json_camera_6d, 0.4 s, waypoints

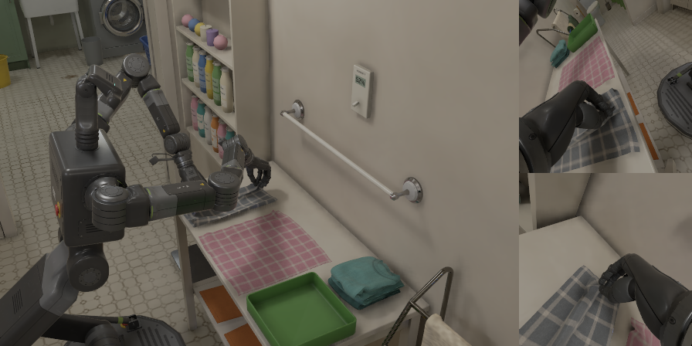R -10 36 2021, 1 86 52, 77 -34 54, 0, tips 15 43 123, 22 56 126, 4 54 125, -12 49 122, -27 50 109. L -236 112 1904, 3 86 50, -56 -40 72, 0, tips 11 -52 119, 20 -45 123, 4 -59 128, -13 -48 122, -27 -50 109. Base. Camera 1841, -2 -86 -50
{"right": {"position": [-0.010, 0.036, 2.021], "rotation": [-0.642, -0.390, 0.660, 0.766, -0.340, 0.545], "gripper": 0.000, "thumb": [0.015, 0.043, 0.123], "index": [0.022, 0.056, 0.126], "middle": [0.004, 0.054, 0.125], "ring": [-0.012, 0.049, 0.122], "little": [-0.027, 0.050, 0.109]}, "left": {"position": [-0.236, 0.112, 1.904], "rotation": [-0.827, 0.303, -0.473, -0.561, -0.405, 0.722], "gripper": 0.000, "thumb": [0.011, -0.052, 0.119], "index": [0.020, -0.045, 0.123], "middle": [0.004, -0.059, 0.128], "ring": [-0.013, -0.048, 0.122], "little": [-0.027, -0.050, 0.109]}, "base": [0.000, 0.000, 0.000]}

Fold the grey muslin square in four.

{"right": {"position": [-0.015, 0.040, 2.035], "rotation": [-0.637, -0.385, 0.668, 0.771, -0.336, 0.541], "gripper": 0.000, "thumb": [0.016, 0.055, 0.119], "index": [0.021, 0.046, 0.122], "middle": [0.004, 0.049, 0.123], "ring": [-0.012, 0.049, 0.122], "little": [-0.027, 0.050, 0.109]}, "left": {"position": [-0.241, 0.115, 1.919], "rotation": [-0.822, 0.306, -0.480, -0.568, -0.398, 0.720], "gripper": 0.000, "thumb": [0.019, -0.068, 0.111], "index": [0.020, -0.035, 0.118], "middle": [0.005, -0.045, 0.121], "ring": [-0.013, -0.048, 0.122], "little": [-0.027, -0.051, 0.109]}, "base": [0.000, 0.000, 0.000]}
